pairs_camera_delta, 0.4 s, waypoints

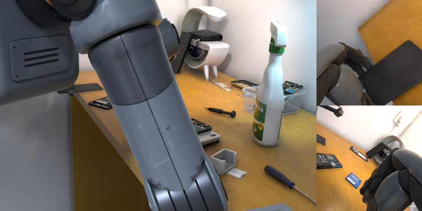R -12 -57 980, -2 72 69, 6 -69 72, 0, tips 25 42 81, 23 47 124, 6 44 75, -13 40 67. L -282 -57 1268, -4 94 33, 40 32 -86, 69, tips 17 -4 124, 28 -90 125, 6 -90 124, -13 -42 58. Base. Camera 377, 4 -95 -32

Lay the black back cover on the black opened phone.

R: position x=+0 y=+0 z=+0 thumb thumb_x=+0 thumb_y=+1 thumb_z=-1 index index_x=+0 index_y=+3 index_z=+1 middle middle_x=+0 middle_y=+0 middle_z=+0 ring ring_x=+0 ring_y=+0 ring_z=+0 | L: position x=+6 y=-18 z=-4 grip=-15 thumb thumb_x=+1 thumb_y=-11 thumb_z=+0 index index_x=+0 index_y=+4 index_z=+0 middle middle_x=+0 middle_y=+6 middle_z=-1 ring ring_x=+0 ring_y=-1 ring_z=-1 | base forward=+0 left=+0 turn_left=+0.0
